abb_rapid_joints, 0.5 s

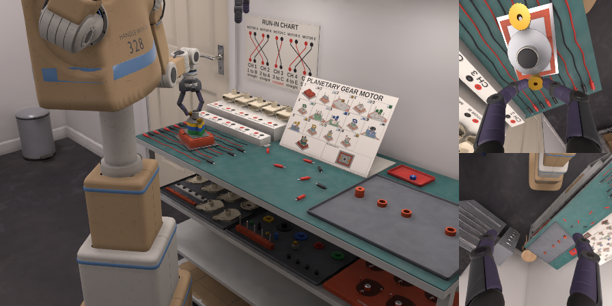R joints 154 -8 -141 68 -74 79 55, 385 -140 638, 0 0 -100, 0 100 0, 126, tips 0 -74 146, 0 74 147. L joints 3 13 85 85 -11 -97 -50, 76 641 117, 0 0 -100, -92 -40 0, 19, tips 0 19 145, 0 -17 145. Torso joints 711. Base. Camera 529 -1328 809, -14 91 -40, 99 14 -1
T_ROB_R: MoveAbsJ [153.6,-7.7,-141.2,67.7,-73.9,78.9,54.6], vmax, fine, tool0;
T_ROB_R: g_MoveTo 126.1;
T_ROB_R: Set_thumb [0.0,-74.4,146.1];
T_ROB_R: Set_index [0.0,73.6,146.7];
T_ROB_L: MoveAbsJ [2.7,12.7,84.7,84.7,-11.4,-97.4,-49.7], vmax, fine, tool0;
T_ROB_L: g_MoveTo 19.3;
T_ROB_L: Set_thumb [0.0,18.5,144.7];
T_ROB_L: Set_index [0.0,-17.4,145.4];
Set_torso [710.6];
Set_base [0.0,0.0,0.0];

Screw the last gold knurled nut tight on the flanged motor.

T_ROB_R: MoveAbsJ [153.7,-7.7,-141.1,67.8,-74.0,78.9,54.6], vmax, fine, tool0;
T_ROB_L: MoveAbsJ [4.2,14.2,91.0,82.5,-33.9,-97.7,-83.9], vmax, fine, tool0;
T_ROB_L: g_MoveTo 4.8;
T_ROB_L: Set_thumb [0.0,-0.3,136.5];
T_ROB_L: Set_index [0.0,12.1,130.9];
Set_base [-0.1,0.0,0.0];
